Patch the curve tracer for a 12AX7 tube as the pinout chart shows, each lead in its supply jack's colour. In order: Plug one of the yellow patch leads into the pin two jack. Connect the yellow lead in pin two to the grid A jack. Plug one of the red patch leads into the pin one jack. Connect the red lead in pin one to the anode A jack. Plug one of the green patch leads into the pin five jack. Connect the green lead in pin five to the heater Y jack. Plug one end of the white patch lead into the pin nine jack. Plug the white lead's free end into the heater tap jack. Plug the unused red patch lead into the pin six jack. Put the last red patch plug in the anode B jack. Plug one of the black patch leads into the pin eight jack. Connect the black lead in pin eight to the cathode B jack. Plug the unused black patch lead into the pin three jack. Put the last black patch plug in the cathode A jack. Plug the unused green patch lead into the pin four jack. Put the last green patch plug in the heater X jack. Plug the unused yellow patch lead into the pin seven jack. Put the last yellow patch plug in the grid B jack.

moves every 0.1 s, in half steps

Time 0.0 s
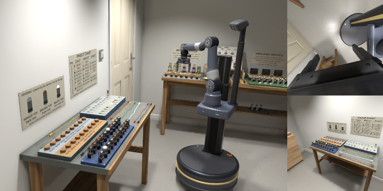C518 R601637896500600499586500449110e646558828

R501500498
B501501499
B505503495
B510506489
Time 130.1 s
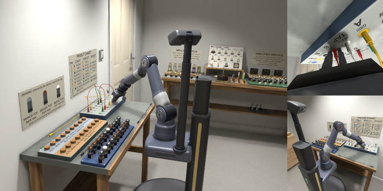C518 R444681786455578542431499428019e513583710

R511482491
R521470486501498498500
R533474489502492492500
R542484499505484485500
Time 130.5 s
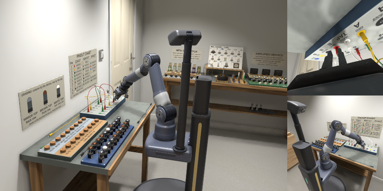C518 R449676784456580542434503425019e517580706

R546494506505480478500
R549498511506476475503
R548502513508474473500
R546502512508476473500
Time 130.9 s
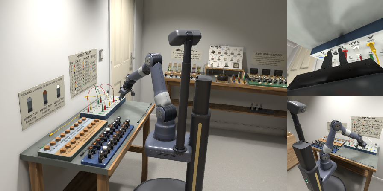C518 R460676787464585539451518415022e520579706

R546500512508476473500
R544500514506474473500
R544500514506474473500
R543502511508476473500
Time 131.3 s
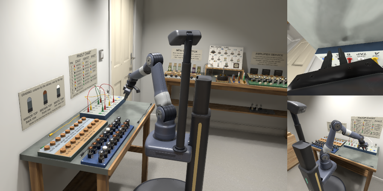C518 R469676790475589537474531409022e522579707

R543500511508476475500
R543500511508474475500
R541500511508474473500
R541500511506476473503
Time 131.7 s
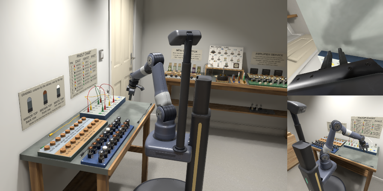C518 R478676792485591539499539408022e523579707

R540500513506476473500
R543500511508476473500
R541500511508474475500
R539500510508474475500
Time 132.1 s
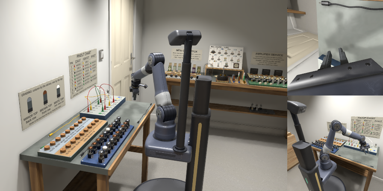C518 R487676795495591542524542412025e524578708

R540500513508476473500
R540500513508476473500
R541500511508474473500
R541500511508474473503
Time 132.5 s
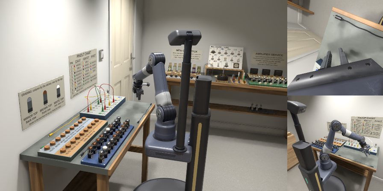C518 R496677797504588547549539422025e525578707

R543500511506476475500
R543500511506476475500
R544500512508474473500
R544500512508474473500
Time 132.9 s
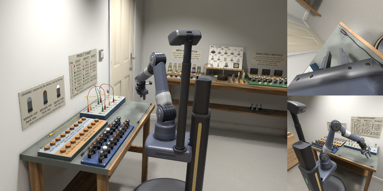C518 R506677800512584554570531436028e527578707

R544500512508476475500
R544502512508476475500
R541506511508474473500
R537512509508474473500
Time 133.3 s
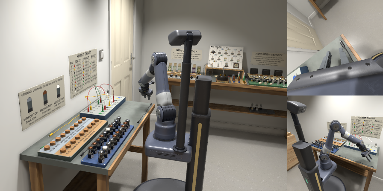C518 R515678803517577561586519453028e529578708

R533520508508476475500
R529524507508476475500
R523524505507478477500
R518522503504482480500
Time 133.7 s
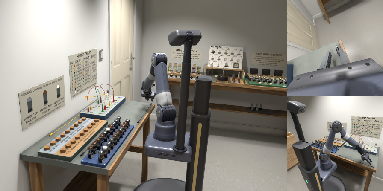C518 R521683805519571568595505469028e529579711

R514516502503486484500
R510512501504488489500
R504508499
R502502501501498498500
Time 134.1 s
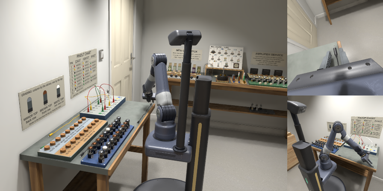C518 R523686805519568570597499476028e529580713

hold
R500498500
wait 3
R498500499
hold
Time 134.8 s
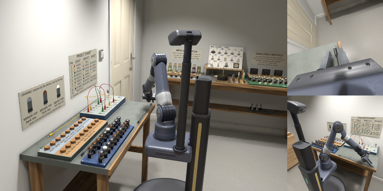C518 R522685805519568571597498476028e529580713

hold
hold
R501510509502500501493
R503520518504502501490
R503524516503502503500
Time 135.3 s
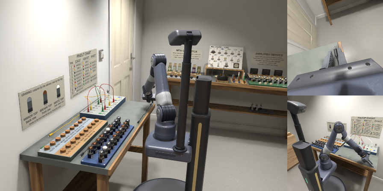C518 R523688807519567571597499475018e528582716

R501520511
R501518504
R500514500
R501510498
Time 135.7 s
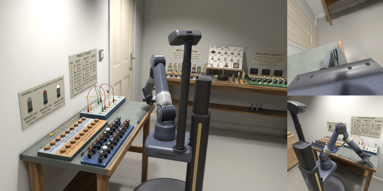C518 R523692809518567572597500475018e528584720

hold
R500502500500500500482
hold
hold
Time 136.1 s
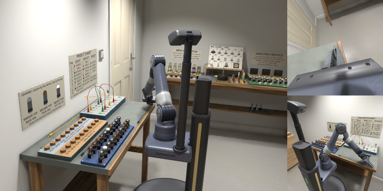C518 R523692809519567572597500475011e528584720

hold
hold
hold
R498492499496502505500
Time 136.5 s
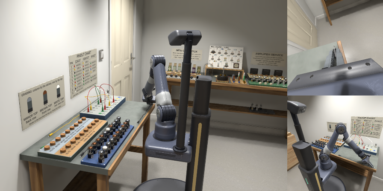C518 R523692809519567572597500475010e528584720

R500478500491506510500
R499464502488510513500
R489460501484512516500
R466464500482514517500
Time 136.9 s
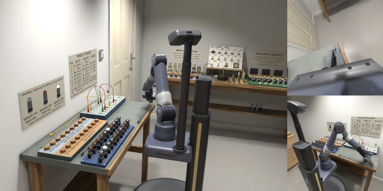C518 R522686809517575564595506468010e530581715

R444468499479516521500
R425476497476516522500
R419480498476516524500
R417482497476516524500
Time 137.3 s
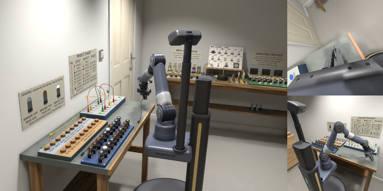C518 R507680809511587549588515455010e527582715

R417482497476516524500
R418482495476516524500
R422482496478516523500
R423482497478516523500
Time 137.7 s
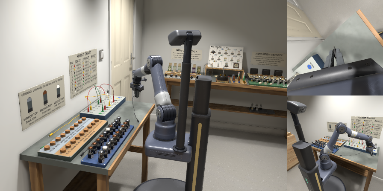C518 R489676808500595532579520442010e522585720

R421482498476516524500
R421482498476516524500
R423482497478516523500
R422482496478516523500
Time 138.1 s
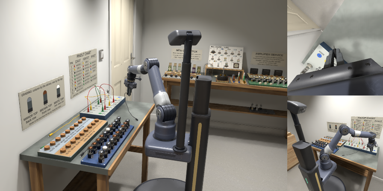C518 R471672808486598515567521429010e516591726

R423482497478516523500
R422482496478516524500
R420482496476516524500
R419482498476516524500
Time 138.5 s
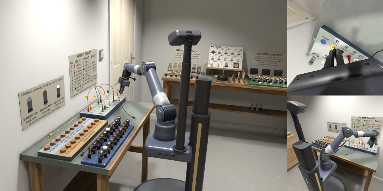C518 R454668807470595501554518418010e511600733

R419480498478516524500
R417478497478516524500
R418482495478516523500
R424496495478516523500
